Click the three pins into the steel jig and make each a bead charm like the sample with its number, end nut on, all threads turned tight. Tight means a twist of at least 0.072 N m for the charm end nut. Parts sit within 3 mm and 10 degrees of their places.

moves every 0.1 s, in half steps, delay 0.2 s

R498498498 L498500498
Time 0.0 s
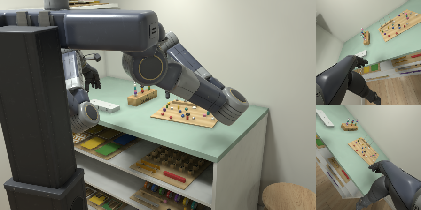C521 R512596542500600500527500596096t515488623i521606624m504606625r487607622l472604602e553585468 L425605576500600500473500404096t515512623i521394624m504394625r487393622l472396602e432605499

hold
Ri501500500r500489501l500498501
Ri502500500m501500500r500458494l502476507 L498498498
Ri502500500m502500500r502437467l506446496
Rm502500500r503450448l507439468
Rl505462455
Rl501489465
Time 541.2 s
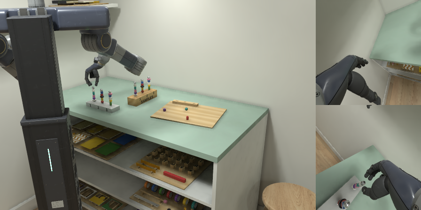C521 R398634697500600500404500527025t515527625i524567626m506566626r490540566l478539560e470590631 L319608662500600500518500402096t515512623i521394624m504394625r487393622l472396602e360609595

R500516498500476500500
R500522498502482500500t500502500i500499500m500499500
R499516496502474500500i500498500m500498500
R497504496500458500500
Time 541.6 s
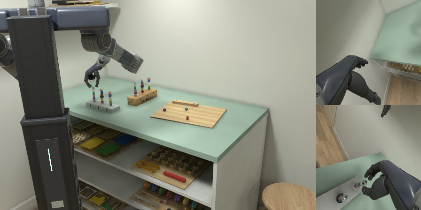C521 R398637697500600500400500503025t515527625i524567626m506566626r490540566l478539560e465588634 L319608662500600500518500402096t515512623i521394624m504394625r487393622l472396602e360609595

R498498498500442498500
R498498498500434498500t500505500i500495500m500495500
R498498498500438500500t500506500i500494500m500494500
R498498498500450500500t500506500i500494500m500494500
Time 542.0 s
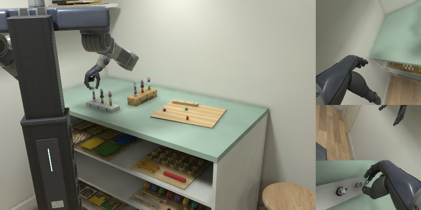C521 R398639697500600500404500472021t515529625i524565626m506565626r490540566l478539560e458585640 L319608662500600500518500402096t515512623i521394624m504394625r487393622l472396602e360609595

R499498496500472500500t500506500i500494500m500494500
Rt500504500i500494500m500494500
Rt500503499i500498499m500498499
Rt501508497i499497498m500497497l501500499
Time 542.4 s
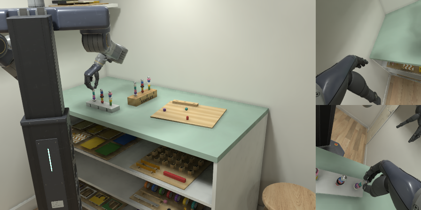C521 R398639697500600500420500440010t515534625i524558626m506558626r490540566l478539560e445578646 L319608662500600500518500402096t515512623i521394624m504394625r487393622l472396602e360609595

Rt501513496i499496498m499495497r500500497l501500498
R500498498t501514495i499494498m499493497l501500497
R500498498500514500500t501513496r500500497e518498495
R499498496500540500500t501512496m500494497r500500497l501500497
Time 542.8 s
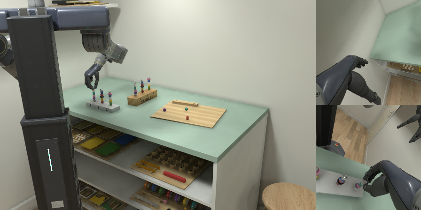C521 R398639697500600500420500440007t515535625i524557625m506558626r490540565l479539559e445578646 L319608662500600500518500402096t515512623i521394624m504394625r487393622l472396602e360609595

R501498496500568500500r500500497
R501498496502588500500r500500497l500500498
R499498496502596500500r500500497l500500498
R497498496500596500500e560540441
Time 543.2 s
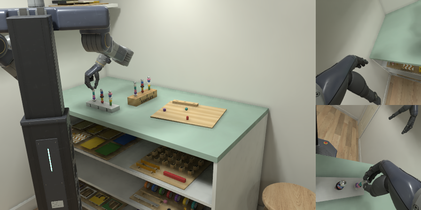C521 R398639697501600500406501465006t515536624i525557626m506557625r490540561l480539555e456582642 L319608662500600500518500402096t515512623i521394624m504394625r487393622l472396602e360609595

R497498496500596502500r500501498l500501498e538542444
R497500496500594502500e516550447
R497498496500592500500
R497498496500592500500r499501499l500501499
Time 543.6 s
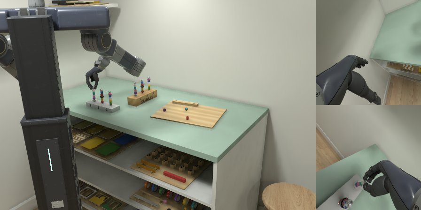C521 R398639697501600500407501537006t515536624i525557626m506557625r491540558l479539553e469593628 L319608662500600500518500402096t515512623i521394624m504394625r487393622l472396602e360608595

R498500498502592500500
R498500498500594498500
R498500498500600498500t502511496i498493497r500501499l500501499
R500500498500602498500
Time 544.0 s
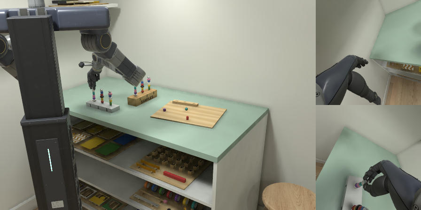C521 R398639697500600500445500584006t515536624i525557626m506557625r490541557l479540552e467602621 L319608662500600500518500402096t515512623i521394624m504394625r487393622l472396602e360609595

R499500496500602498500e427496537
R499500496500602498500
R499498496500598498500t502509498i498496499m500496499
R499498496498586498500t501503499i499499499m500499499
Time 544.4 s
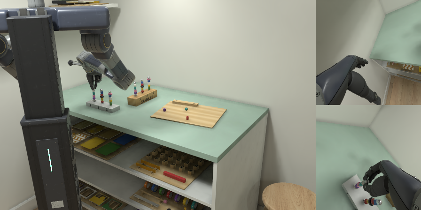C521 R398639697499600500527500596006t514536624i524556625m506557625r490542556l478542551e453605624 L319608662500600500518500402096t515512623i521394624m504394625r487393622l472396602e360608595

R499498496498564498500t500499500i500501500m500501500
R499498496500512498500t500498500i501502500m500502500e490490512
R499498496500458498500t500497500i501503500m500503500
R503498495498424498500t500496500i500504500m500504500
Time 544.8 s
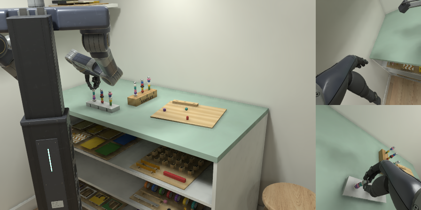C521 R397639697500600501579500562008t514535624i524558625m506558625r490542556l478542551e437602631 L319608662500600500518500402096t515512623i521394624m504394625r487393622l472396602e360608595

R503498495498406500500t500496500i499505500m500506500r500500503l500499504e577518462
R501500496500400500500t501497500m500504500r500499504l500499503
R500500498500400500500r500500505l501498505e573504463
R498500498500400500500i500501500r500500504l500500503
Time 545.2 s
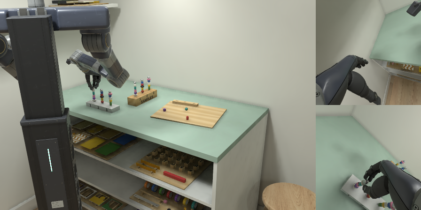C521 R398639697500600500548500588015t514531624i525561625m506562626r490542556l478542551e450605626 L319608662500600500518500402096t515512623i521394624m504394625r487393622l472396602e360608595

R500498498500400502500r500500503l500500503e563480489
R500498498500402502500l500500503
R502498500500406502500r500500502l500500502
R502498500498408502500
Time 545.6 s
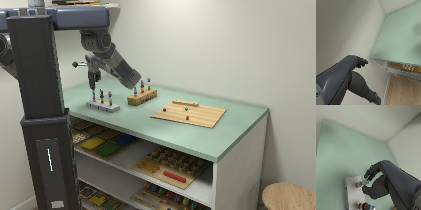C521 R398639696501600500465500594020t515529624i524564625m506565626r490542562l478540556e465604621 L319608662500600500518500402096t515512623i521394624m504394625r487393622l472396602e360609595

R500498500498410500500r500500502l501500501
R498496500500408500500r500499501
R498496500498406502500
R498496500498404502500t500505500i500496500m500494500r500499501l500499501
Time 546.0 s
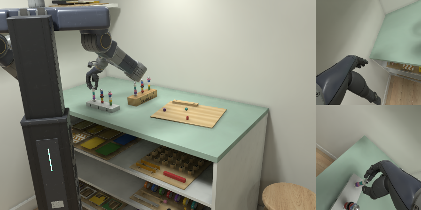C521 R398639696501600500412501548021t515529624i524564625m506565626r490542565l478540559e470595626 L319608662500600500518500402096t515512623i521394624m504394625r487393622l472396602e360609595

R498498498500400500500
R498498498500408500500t500505500i500495500m500494500
R496496499500422500500t500504500i500495500m500494499
R497498496500446500500t500504500i500495500m500499499
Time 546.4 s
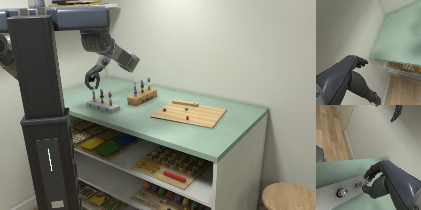C521 R398639697501600500403501476014t515532624i524562625m506561626r490541566l479539560e458586639 L319608662500600500518500402096t515512623i521394624m504394625r487393622l472396602e360609595

R499498496t500499500
R502498498500496500500t500505498i499498499m500498499l500500499
Rt501509497i499497499m500495499r500500497l501500497
Ri499498499
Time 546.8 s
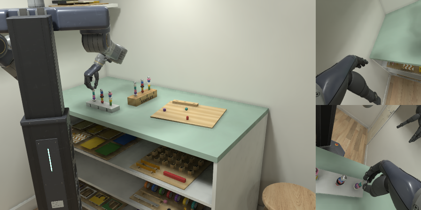C521 R397639697500600500420500440009t515534625i524558626m506558625r490540566l478539560e445578646 L319608662500600500518500402096t515512623i521394624m504394625r487393622l472396602e360609595

Ri499497499r500500497l501501497
R499498496502508500500r500500497l501500497e512498500
R499498496502532500500i499496498r500500497l500500498
R501498496502560500500t501509497r500500497l500500498
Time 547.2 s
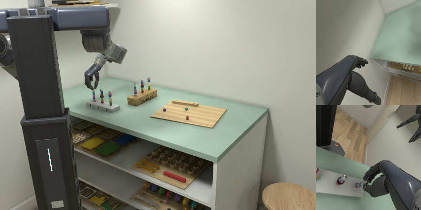C521 R398639697500600500420500440007t515535624i524558626m506557625r490540563l479539557e444578647 L319608662500600500518500402096t515512623i521394624m504394625r487393622l472396602e360609595

R501500496500582500500r500500497l500500498
R501500496500594500500t501510497m500495498l500501498
R499498496500600500500t501511497i499495499r500501498l500501498e567546435
R497498496500600502500
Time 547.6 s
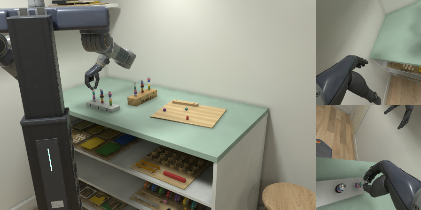C521 R398639697501600500403501477007t515535624i524558625m506557625r490540559l479539554e458585639 L319608662500600500518500402096t515512623i521394624m504394625r487393622l472396602e360609595

R497498496502594502500m499494497r499501498l500501499
R497500496502588500500i499495498l500501499
R497500496500588500500r500501499
R497500496500588500500
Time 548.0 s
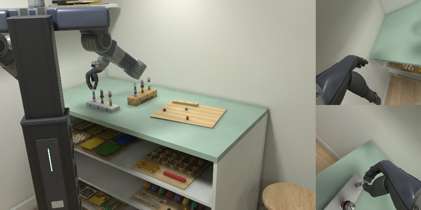C521 R398639697501600501413500549007t515536624i524558626m507557625r490541557l478541552e470595626 L319608662500600500518500402096t515512623i521394624m504394625r487393622l472396602e360609595

R498500498500592500500e465528495
R498500498500596500500m500495498r499501499
R498500498500600500500
R498500498500602498500e426504533
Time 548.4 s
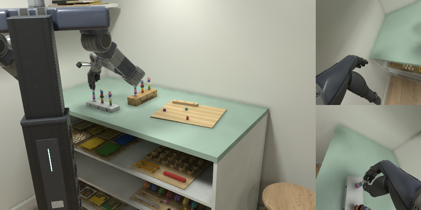C521 R398639697500600500463500593006t515535624i524558625m506556625r490542556l478541551e466602621 L319608662500600500518500402096t515512623i521394624m504394625r487393622l472396602e360609595

R500500498500602498500
R500498498500602498500
R499500496498592498500t500505498i499498499m500498499e417476543
R499500496498576498500t500499500i500501500m500501500
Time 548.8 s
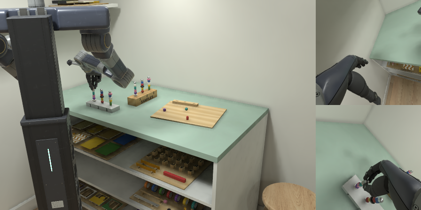C521 R397639697499600501538499593007t515535624i524558625m506557625r489543556l478541551e451604627 L319608662500600500518500402096t515512623i521394624m504394625r487393622l472396602e360608595

R501498496500534498500t500498500i500502500m500502500
R501498496500478498500t500498500i500503500m500503500
R503498495498436498500t500497500i500504500m500503500
R501498496498412498500t500495500i500504500m500506500r500499502l500499502e576516468
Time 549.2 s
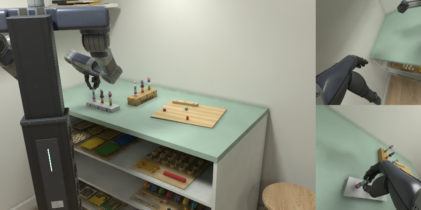C521 R397639697500600501578499562010t515534624i524559625m506558625r489543556l478541551e438601632 L319609662500600500518500402096t515512623i521394624m504394625r487393622l472396602e360608595

R501500496500402500500t500496500i500503500r500499504l501497503
R499500496500400500500t500498500i500502500r501497505l501498505e579506462
R500498498500398500500r500499506l501499503
R500498500500398500500r500500504l500500502
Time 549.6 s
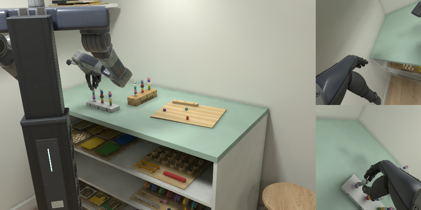C521 R398639697501600500529500596019t515529624i524563625m506564625r490542558l478540553e453604626 L319608662500600500518500402096t515512623i521394624m504394625r487393622l472396602e360608595

R500498498500404502500r500501503l500500502e556470498
R502498498498410502500r500500502
R502498500498412500500r500500502l501500502
R500498500500412500500
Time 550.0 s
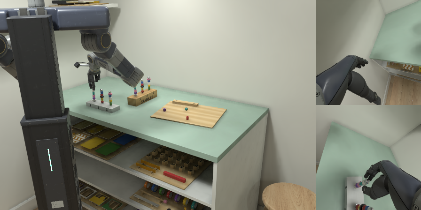C521 R397639696501600501455500589021t515529624i524564625m506565625r490541564l478539557e467601621 L319608662500600500518500402096t515512623i521394624m504394625r487393622l472396602e360608595

R500498500498412502500r500500501l500500502
R498496500498410502500
R498496500500406502500t500503500i500497500m500497500l500500501
R498498498500402500500t500505500i500496500m500495500
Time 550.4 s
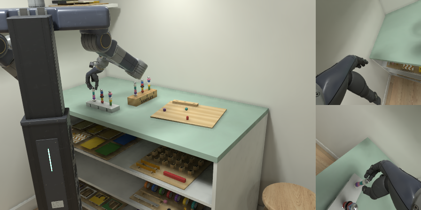C521 R398640696501600500409501541021t515529624i524565625m506565625r490541566l479539559e470593628 L319608662500600500518500402096t515512623i521394624m504394625r487393622l472396602e360608595

R496498499500402500500t500505500i500496500m500495500
R496496499500412500500t500505500i500495500m500495500
R498496498500430500500t500504500i500495500m500495500
R500496498500460500500t500499500i500495500m500495500
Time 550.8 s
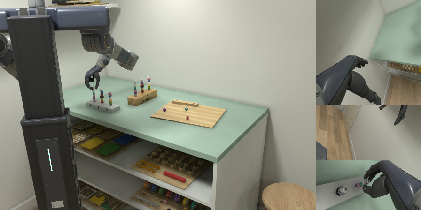C521 R398639697500600501405501469013t515533624i524561625m506561625r490540566l478539560e457584641 L319608662500600500518500402096t515512623i521394624m504394625r487393622l472396602e360609595

Rt500502499i499499499m500499499
R501498496500498498500t501508498i499498499m500498498r500500499l500500499
Rt501513496i499497499m500497498r500500497l501500497
Rt501513496i499495499m500495498
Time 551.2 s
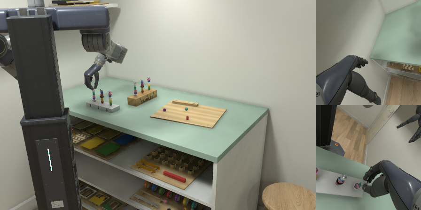C521 R397639697500600500420500440009t515533625i524557626m506557626r490540566l478539560e445578647 L319608662500600500518500402096t515512623i521394624m504394625r487393622l472396602e360609595

R500498498502504500500i499494498r500500497l501501497
R500500498502524500500r500500497l501501497e533510489
R501500496500552500500
R501498494500576500500m499494498r500500497l500500498
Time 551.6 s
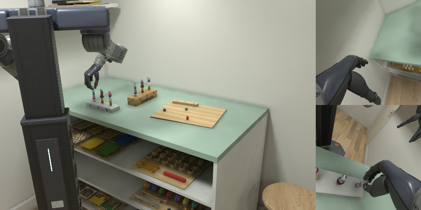C521 R398639697500600500420501440007t515536624i524558626m507558625r490540563l479539557e445578646 L319608662500600500518500402096t515512623i521394624m504394625r487393622l472396602e360609595

R501498496502592502500e584550441
R499500496502598502500r500501497l500500498
R499500496500596502500
R497500496500592502500e528548445
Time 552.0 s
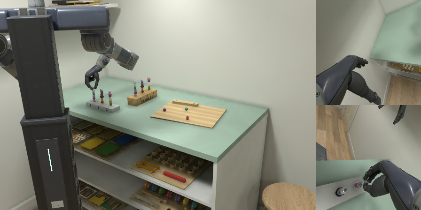C521 R398639697501600501401501490006t515536624i524558625m506557625r490540559l479540554e462586637 L319608662500600500518500402096t515512623i521394624m504394625r487393622l472396602e360608595

R497498496500590500500r500501498l500501499
R497498496500590500500e495540464
R497500496500590500500
R497500496500592500500i498494498r499501499l500501499
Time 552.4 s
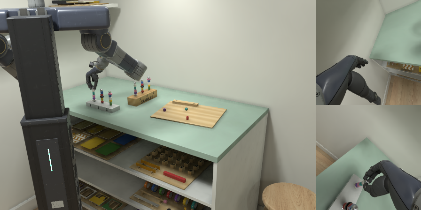C521 R398639697501600500418500557006t515536624i524558625m506557625r490541557l479540552e470596625 L319608662500600500518500402096t515512623i521394624m504394625r487393622l472396602e360609595

R497500496500598500500
R498500498500600498500e438518515
R498500498500600498500
R498500498500602498500e423494542
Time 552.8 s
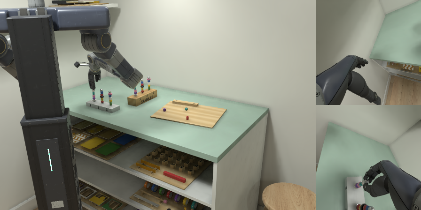C521 R398639696500600500466500594006t515536624i524558625m506557625r490542556l478541551e463605620 L319608662500600500518500402096t515512623i521394624m504394625r487393622l472396602e360609595

R498500498500602498500
R498500498500596498500t501506498i499496498m500497498
R499500496498582498500t500501500i500499500m500499500
R499498494498550498500t500499500i500501500m500501500
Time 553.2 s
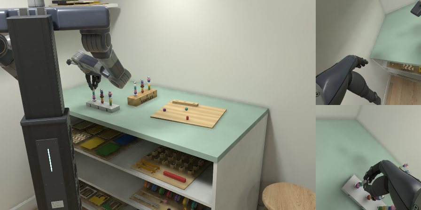C521 R397639697499600501550499587006t514536624i524558625m506557625r490543556l478542551e447604627 L319608662500600500518500402096t515512623i521394624m504394625r487393622l472396602e360609595

R499498494500494498500t500498500i500503500m500503500e505494505
R501498496500446498500t500497500i500504500m500504500
R504498497498418500500t500495500i500506500m500507500r500499502l500499501
R503500495498404500500t501496500i500504500r500497503e579518462
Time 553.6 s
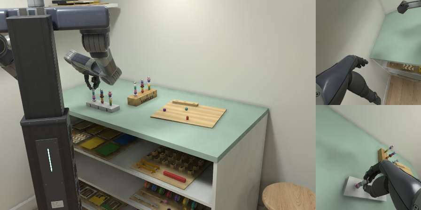C521 R397639697500600501575499566010t514534624i524560625m506558626r490543556l478542551e439602631 L319609662500600500518500402096t515512623i521394624m504394625r487393622l472396602e360608595

R501500496500400500500r500498506l501498505
R500500498500398500500m501501500r500499504l501499504
R500498498500398500500r500500503e567486478
R500498498500402500500r500500502l500500502
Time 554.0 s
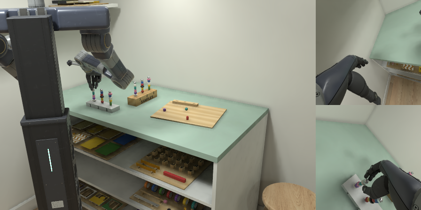C521 R398639696500600500516500599021t515529624i524565625m506565626r490540559l478540553e455606623 L319608662500600500518500402096t515512623i521394624m504394625r487393622l472396602e360609595

R502498500500406500500r500500502
R502500500500408502500r500500502l500500502
R502498500498408502500r500500502
R500498500498408500500r500500502l501500502
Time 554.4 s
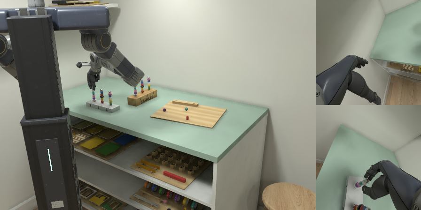C521 R398639696501600500444501583021t515529624i524565625m507565626r490540563l478539556e468601621 L319608662500600500518500402096t515512623i521394624m504394625r487393622l472396602e360608595

R498496502500404500500r500500502
R498496500500400502500t500503500i500497500m500496500l501500502
R496496499498400502500t500505500i500495500m500494500
R496498499500402500500i500495500m500494500
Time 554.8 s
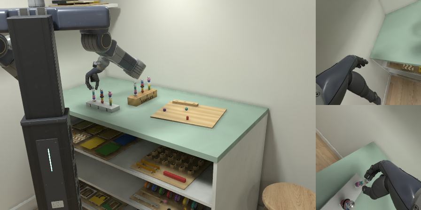C521 R398640697502600501403501526021t515529624i524565625m507565626r490540565l479539559e468592630 L319608662500600500518500402096t515512623i521394624m504394625r487393622l472396602e360608595

R498498498500412500500t500504500i500495500m500494500
R498496498500430500500t500504500i500495500m500494500
R500496498500460500500t500502500i500498500m500499499
Rt500504499i499498499m500499499l500500499
